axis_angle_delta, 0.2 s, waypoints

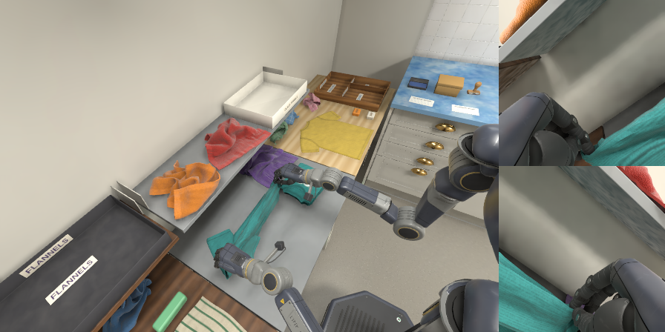R 620 -168 171, 53 0 -85, 85 0 53, 0, tips 17 49 120, 23 59 126, 5 55 125, -12 50 122, -28 52 109. L 621 216 171, 53 0 -85, -85 0 -53, 0, tips 13 -66 113, 20 -45 122, 4 -49 122, -13 -49 122, -28 -51 109. Base. Camera 299 446 978, 43 -56 -71, -84 -54 -8

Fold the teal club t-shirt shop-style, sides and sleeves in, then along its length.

right position: 1.7 -0.1 0.2; rotation: 0.31 -0.90 -0.32 0.1; thumb: 0.3 2.4 -1.4; index: -0.3 -2.2 -1.0; middle: 0.0 -0.9 -0.4; ring: 0.0 0.1 0.0; little: 0.0 0.0 0.0
left position: 1.6 0.1 0.0; rotation: -0.66 0.71 0.26 0.2; thumb: 0.5 -0.6 -0.4; index: 0.0 0.9 -0.5; middle: 0.1 0.4 -0.2; ring: 0.0 -0.1 0.0; little: 0.0 -0.1 0.0
base: 0.0 0.0 0.0
